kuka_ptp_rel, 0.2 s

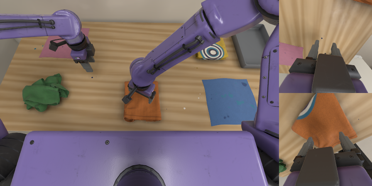R joints 129 -1 44 120 -53 -42 130, 328 -8 71, -1 0 -100, -48 -88 0, 89. L joints 128 47 40 114 -49 -76 -19, 452 226 140, -4 0 -100, -100 1 4, 44. Torso joints 742. Base. Head 0 68. Camera 107 1 652, 37 0 -93, 0 -100 0

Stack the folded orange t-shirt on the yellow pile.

R: PTP_REL {A1 -1.38, A2 3.84, A3 1.14, A4 0.50, A5 -0.84, A6 -2.96, A7 -7.06}
R: GRIP(83.6)
L: PTP_REL {A1 -0.64, A2 -0.89, A3 0.34, A4 -0.70, A5 1.20, A6 -0.27, A7 -0.10}
